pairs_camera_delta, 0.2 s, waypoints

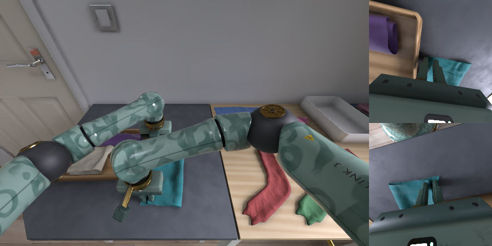R -114 231 462, 0 73 68, -100 1 -1, 13. L -104 94 614, 1 74 67, 100 0 -1, 13. Base. Head 0 42. Camera 500, 0 -74 -67

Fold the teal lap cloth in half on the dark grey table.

R: position x=-2 y=+0 z=+0 rotation rx=+0.5 ry=-0.3 rz=+0.3 | L: position x=-1 y=+0 z=+1 rotation rx=-0.4 ry=-0.3 rz=+0.3 | base forward=+0 left=+0 turn_left=+0.0
